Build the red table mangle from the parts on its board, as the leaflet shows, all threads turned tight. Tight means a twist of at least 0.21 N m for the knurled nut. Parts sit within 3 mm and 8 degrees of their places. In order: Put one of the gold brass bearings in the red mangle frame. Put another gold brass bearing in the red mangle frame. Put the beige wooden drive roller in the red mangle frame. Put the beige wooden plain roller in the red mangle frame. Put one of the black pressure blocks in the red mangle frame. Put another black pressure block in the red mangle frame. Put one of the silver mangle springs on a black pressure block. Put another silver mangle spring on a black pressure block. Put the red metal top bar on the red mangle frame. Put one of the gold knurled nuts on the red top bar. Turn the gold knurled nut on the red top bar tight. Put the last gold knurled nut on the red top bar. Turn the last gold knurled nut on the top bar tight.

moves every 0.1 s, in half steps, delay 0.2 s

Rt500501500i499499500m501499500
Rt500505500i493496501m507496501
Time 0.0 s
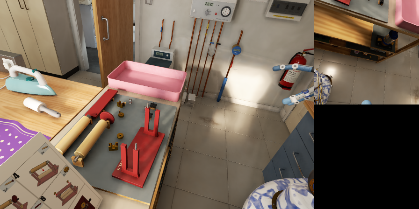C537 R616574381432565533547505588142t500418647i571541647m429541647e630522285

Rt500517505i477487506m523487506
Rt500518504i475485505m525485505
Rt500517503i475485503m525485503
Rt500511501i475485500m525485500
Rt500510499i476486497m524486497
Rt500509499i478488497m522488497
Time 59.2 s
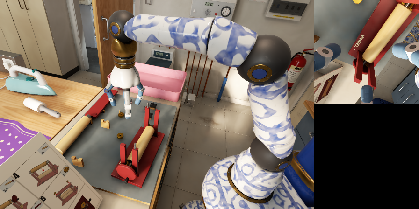C537 R482594369500600500596500471075t500455646i539523647m461523646e556533337

hold
hold
hold
R492504501501488502500t500502500i498499500m502499500
R482508504501472502500t500505500i495497500m504497500
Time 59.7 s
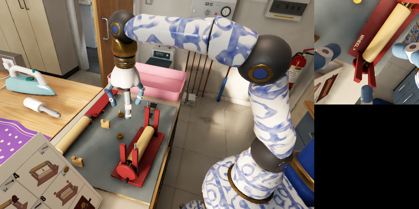C537 R482594370500600500596500471075t500455646i539523647m461523646e556533337

R472514506501456504500
R464518507502444506500t500504500i495497499m505497500
R462520508502440506500t500512497i485491495m516491496
R460520508505438507500t500501500i500500499m501500500
R460520508505436507500i503502501
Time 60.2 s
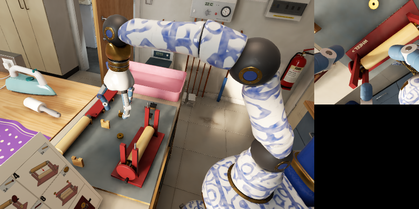C537 R475597371497600501600503507063t500460646i534519646m466520646e553535338

R460518508505436507500
R460520508507436506500
R460520508508436505500
R462520508508436505500
R460520508508436505500
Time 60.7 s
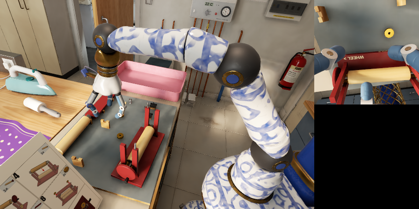C537 R464603373491600503578505562063t500461646i534520647m466520646e546540342

R460520508508436505500
R460520508510436505500
R460520508510438505500
R460520508512438504500
R460520508512438504500
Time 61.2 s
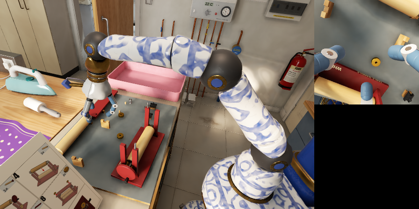C537 R453609375485599504529500596063t500461646i534520647m466520646e540545346

R460522508512436504500
R461522510515436505500
R460520508515438505500
R460518508516438503500
R459520509516438503500
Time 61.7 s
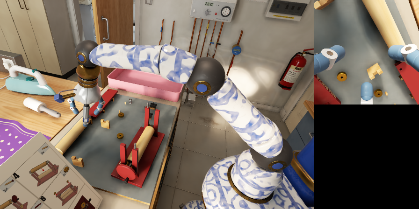C537 R442615378479598506471488595063t500461646i534520647m466520646e534552350

R459522509517438504500
R460522508518438504500
R462522506518440502500
R460524508518442502500
R462532508516448503500
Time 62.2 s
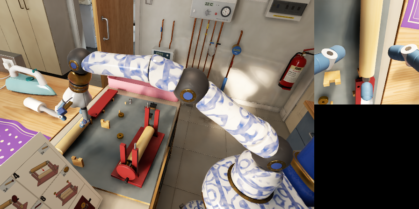C537 R431620380473596507424474560063t500461646i534520647m466520646e528562354

R466538506514458503500
R476540505510472503500
R485534506506486500500
R493520503
hold
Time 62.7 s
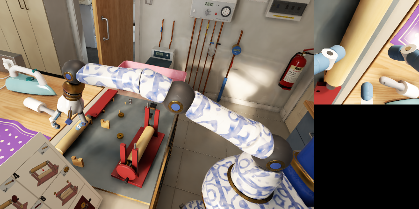C537 R423630382468595508408468524063t500461646i534520647m466520646e522574357

hold
hold
hold
hold
Rt500487500i490494500m510494500
hold
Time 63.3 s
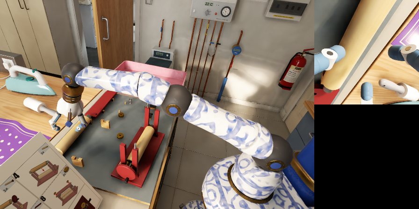C537 R422631382469595508408468523063t500461646i534520647m466520646e520577358

Rm508495500
hold
hold
hold
hold
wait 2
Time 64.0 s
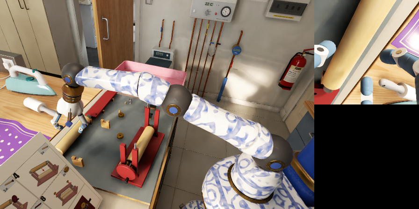C537 R422631382469595508408468523057t500448646i524514647m475514647e520577358

R499522503499498503500
R496546506
R492554507498500501500
R489552504
R494542500
R500530500
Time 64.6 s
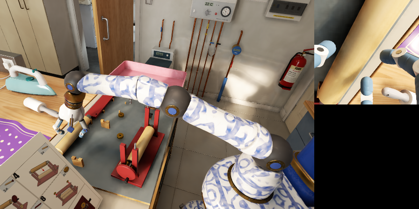C537 R421640383468594507408467523057t500448646i524514647m475514647e520578359

R504516499
hold
hold
Rt500498501
Rt500510501i501500500
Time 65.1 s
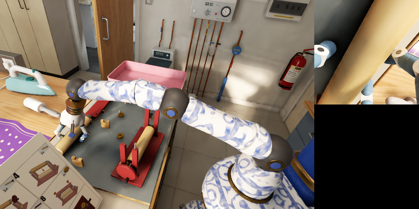C537 R420646383468594507408467523056t500448646i524514647m475514647e519580359

Rt500518501
hold
hold
Rt500504500
Ri499499500
hold
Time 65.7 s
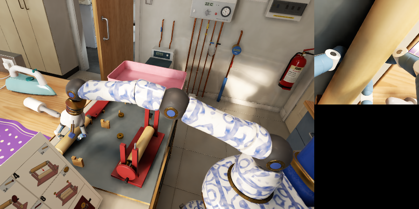C537 R420646383468594507408467523047t500464648i525515647m475515647e519580359

Ri498498499m501499500
Ri498497499m501498500
Rm501497500
Ri498496499
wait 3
R500478500
R502454499
R512436493i501501500m500501499
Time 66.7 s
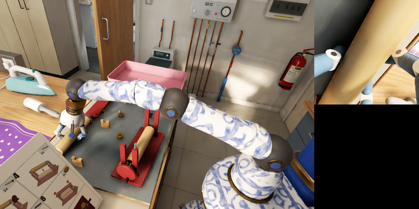C537 R420646383468594507408467523045t500464648i524514647m476514647e519580359

R524428485
R548434469499502498500i502502500
R572446458499504498500i502501500m500499499
R584450451i501498500m500498499
R585454447499504498500i499498500m500499500
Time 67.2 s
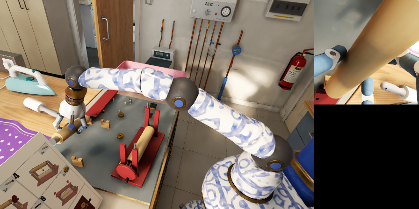C537 R425631380468594507409467523048t500463648i525516647m475515646e525567356

R585456447500504496500m500500501
R585454447500504496500
R585452449499504496500
R585452449
R583452448498504494500
